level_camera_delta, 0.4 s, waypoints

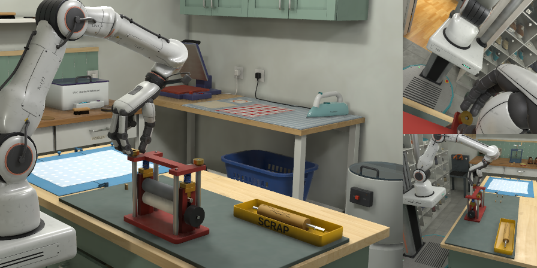R -187 422 1751, 0 100 1, -84 1 -54, 24, tips 21 44 176, 34 89 178, 9 90 177, -14 61 79, -31 59 72. Base. Camera 660, 0 21 98, 100 -1 0

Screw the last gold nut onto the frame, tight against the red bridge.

R498499500499406500513t500492500i500506500m500505501r500497508l500498506 B500500500
